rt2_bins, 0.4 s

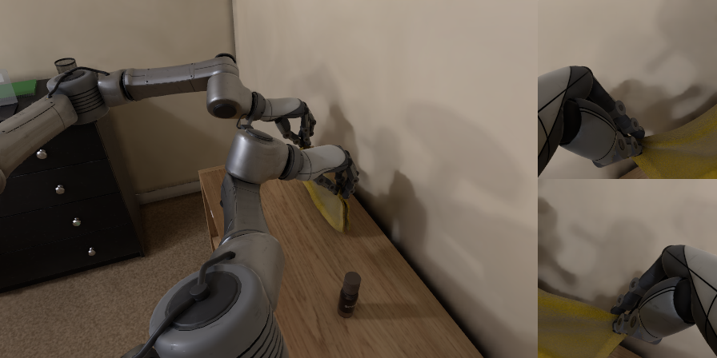R 775 213 137, 44 -1 -90, 90 -3 44, 0, tips 17 42 135, 26 55 136, 5 56 136, -11 51 132. L 782 407 133, 43 -2 -90, -90 3 -43, 0, tips 17 -41 135, 27 -54 135, 7 -57 136, -11 -52 131. Camera 453 -273 627, 25 73 -64, 94 -33 -1

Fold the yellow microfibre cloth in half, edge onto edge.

0 85 126 106 128 117 127 255 128 128 128 128 128 128 128 128 128 128 128 128 86 131 108 128 117 127 255 129 126 128 128 128 128 128 128 128 128 128 128
